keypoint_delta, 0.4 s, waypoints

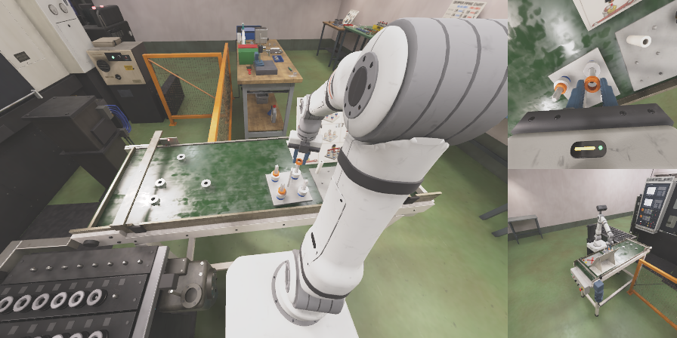R 182 478 475, 0 100 -1, 97 0 -26, 27. Base. Head -6 48. Camera 597, 0 74 67, 100 0 0

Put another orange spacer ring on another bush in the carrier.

R500538501527500493474500507 B500500500 E501500
